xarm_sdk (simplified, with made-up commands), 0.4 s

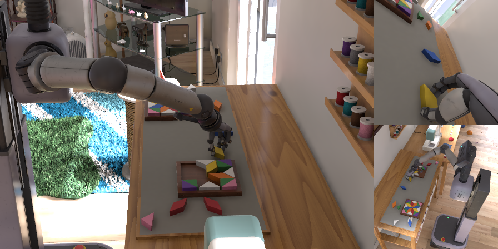R 561 -148 27, 0 0 -100, 66 75 0, 27, tips 13 18 105, 20 57 105, 5 58 105, -8 34 55. Base. Camera 407 -1634 839, 4 90 -44, 100 -5 -1
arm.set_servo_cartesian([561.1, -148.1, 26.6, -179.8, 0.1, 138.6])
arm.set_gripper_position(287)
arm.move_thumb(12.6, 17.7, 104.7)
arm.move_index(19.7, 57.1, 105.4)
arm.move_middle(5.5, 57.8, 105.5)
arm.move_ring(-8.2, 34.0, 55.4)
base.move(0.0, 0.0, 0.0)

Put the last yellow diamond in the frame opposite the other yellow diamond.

arm.set_servo_cartesian([560.8, -148.1, 34.7, -179.8, 0.1, 138.6])
arm.set_gripper_position(117)
arm.move_thumb(13.6, 26.5, 103.7)
arm.move_index(19.1, 54.4, 104.9)
arm.move_middle(5.5, 53.1, 104.5)
arm.move_ring(-8.2, 34.0, 52.1)
base.move(0.0, -0.1, 0.0)
